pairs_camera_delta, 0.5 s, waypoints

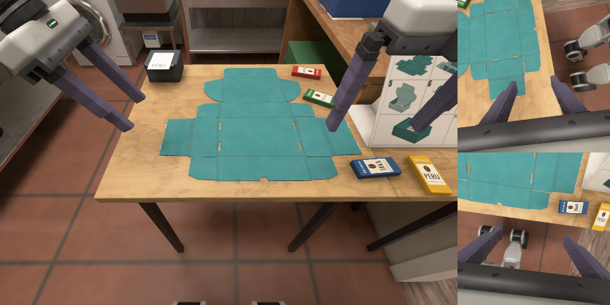R 236 -49 331, 0 62 79, 100 0 0, 128. L -184 -81 389, 47 55 69, 0 78 -62, 70. Base. Head 0 52. Camera 461, 0 -62 -78

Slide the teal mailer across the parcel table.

R: position x=+0 y=+0 z=+0 | L: position x=+124 y=+2 z=+149 rotation rx=-0.1 ry=+6.6 rz=-5.7 | base forward=+0 left=+0 turn_left=+0.0 | head pan=-0.1 tilt=+0.0
